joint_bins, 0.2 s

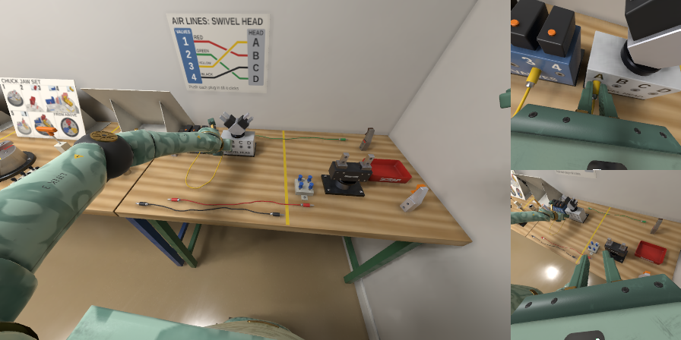R joints 88 82 -43 114 -97 92 -29, 430 -329 1334, 58 50 -65, 65 -76 0, 26. L joints 85 24 -112 54 59 -37 -102, 731 244 948, 73 3 -68, 5 -100 0, 13. Torso joints 395. Base. Camera 128 12 1434, 70 10 -71, 14 -99 0

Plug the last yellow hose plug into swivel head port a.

121 129 125 126 130 120 124 59 128 127 128 127 129 128 127 0 128 128 128 128
